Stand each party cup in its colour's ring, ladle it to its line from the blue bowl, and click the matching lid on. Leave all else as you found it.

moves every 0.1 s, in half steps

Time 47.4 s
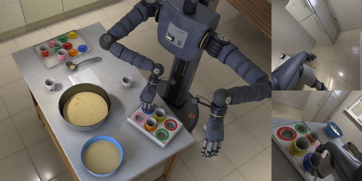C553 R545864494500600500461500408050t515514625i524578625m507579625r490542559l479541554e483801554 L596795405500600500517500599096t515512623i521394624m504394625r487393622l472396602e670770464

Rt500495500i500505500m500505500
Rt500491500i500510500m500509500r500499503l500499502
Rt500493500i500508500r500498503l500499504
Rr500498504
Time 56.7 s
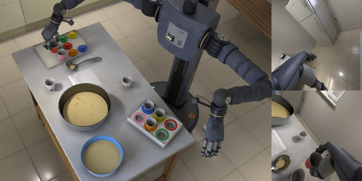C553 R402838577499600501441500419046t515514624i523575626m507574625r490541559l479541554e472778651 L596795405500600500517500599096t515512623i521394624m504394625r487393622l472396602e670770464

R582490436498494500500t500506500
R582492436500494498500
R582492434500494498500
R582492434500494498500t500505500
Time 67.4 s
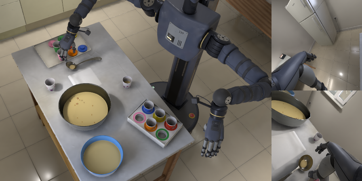C553 R423852574500600500446500416069t515505625i524588626m506588625r490540566l478539559e476780658 L596795405500600500517500599096t515512623i521394624m504394625r487393622l472396602e670770464

R429512571501506502500
R440512559502504500500
R453508546500504500500
R470506530
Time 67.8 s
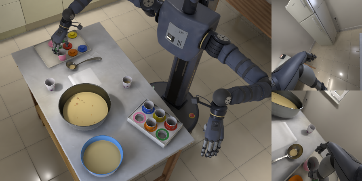C553 R412854585500600500443500418069t515505625i524588626m506588625r490540566l478539559e477779659 L596795405500600500517500599096t515512623i521394624m504394625r487393622l472396602e670770464

R486502515
R497500505
R500500502
hold
hold
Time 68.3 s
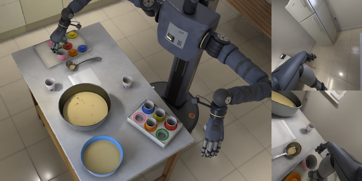C553 R410854588500600500443500418069t515505625i524588626m506588625r490540566l478539559e477779659 L596795405500600500517500599096t515512623i521394624m504394625r487393622l472396602e670770464

R500512498
R500524498
R500532500
R500536500t500502500i500496500m500496500
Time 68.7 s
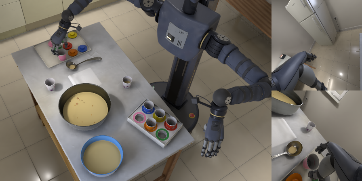C553 R410858587500600500443500418069t515505625i524588626m506588625r490540566l478539559e476781658 L596795405500600500517500599096t515512623i521394624m504394625r487393622l472396602e670770464

R500534500t500510500i500489500m500488500
R500526500i500489500m500488500
R500514500t500510500i500496500m500495500
Rt500502500i500496500m500497500
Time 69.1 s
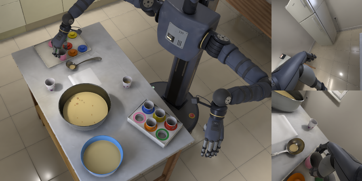C553 R410864587500600500443500418050t515513625i524578626m506578625r490540566l478539559e475782656 L596795405500600500517500599096t515512623i521394624m504394625r487393622l472396602e670770464

Rt500500499i500498500
Rt500502499i500496499m500496499r500500498l501500498
Rt500504499r500500497
Rt500506500i500497500m500496500l501500497
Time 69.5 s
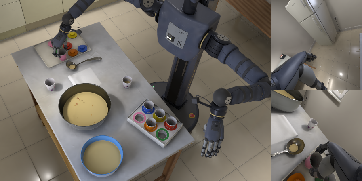C553 R410865587500600500443500418048t515513624i524576625m506576625r490540565l479539558e475783656 L596795405500600500517500599096t515512623i521394624m504394625r487393622l472396602e670770464

R500498500t500506500m500497500r500500497
R500488500i500497500r500500497l500500498
R500476500t500506499m500496499l500501498
R500458500i500496499r500501498
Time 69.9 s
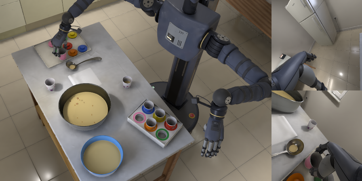C553 R410862587500600500443500418047t515514624i524576625m506575625r490540561l479539555e476782657 L596795405500600500517500599096t515512623i521394624m504394625r487393622l472396602e670770464

R502442500
R502432500
R500430500t501506500i499498500r500501498l500501499
R500430500
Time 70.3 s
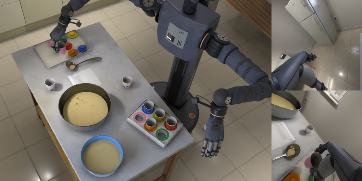C553 R410850587500600500443500418046t515514624i524575625m506575625r490541560l479540555e478778660 L596795405500600500517500599096t515512623i521394624m504394625r487393622l472396602e670770464

R502434499
R509444490
R520458478500498500500
R536474464500496500500
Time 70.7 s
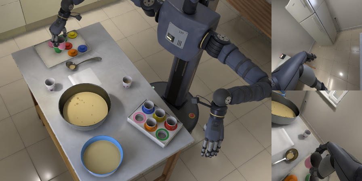C553 R412836585500600500443500418046t516514624i523576625m506575625r490542559l478541554e479776662 L596795405500600500517500599096t515512623i521394624m504394625r487393622l472396602e670770464

R548488450500494500500
R559496436500494498500
R567500428500494498500
R572500425500492500500
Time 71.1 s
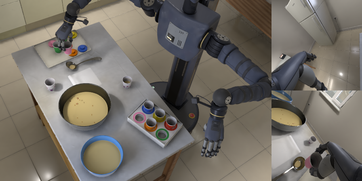C553 R425834571500600501447501415046t516514624i523576625m506575625r490542559l478541554e478777660 L596795405500600500517500599096t515512623i521394624m504394625r487393622l472396602e670770464

R572500425500492500500
R572500425500492500500
R572500425498492500500e476516463 Le500500502
R570500427498492500500e474514456
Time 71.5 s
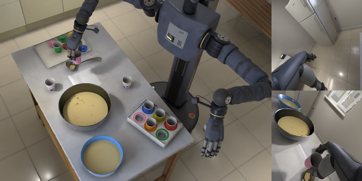C553 R440834554500600500452500412046t516514624i523576625m506575625r490542559l478541554e473782653 L596795405500600500517500599096t515512623i521394624m504394625r487393622l472396602e670770464

R570498427500492500500e472520448
R574502428500492500500e472522439
R574500428500492500500
R576500428500492500500
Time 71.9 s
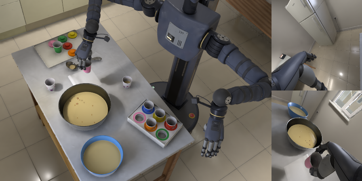C553 R454834540500600500457500410046t516514624i523576625m506575625r490542559l478541554e467786640 L596795405500600500517500599096t515512623i521394624m504394625r487393622l472396602e670770464

R575500430500492500500
R575500430500492500500
R577500431500494500500
R579500433500494500500t499505500i500497500
